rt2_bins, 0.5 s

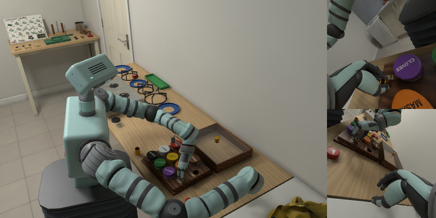R 558 -311 91, 0 0 -100, 26 97 0, 26, tips 13 20 105, 20 59 105, 5 59 105. L 398 -113 50, 1 0 -100, 50 87 0, 10, tips 13 -29 104, 20 -51 105, 5 -51 105. Base. Camera 117 -1016 969, 19 84 -51, 97 -25 -4

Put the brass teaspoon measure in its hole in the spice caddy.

0 128 128 128 128 128 128 172 128 128 128 128 128 128 128 128 128 128 128 123 128 128 128 255 128 128 128 128 128 128 128 128 128 128 128 128
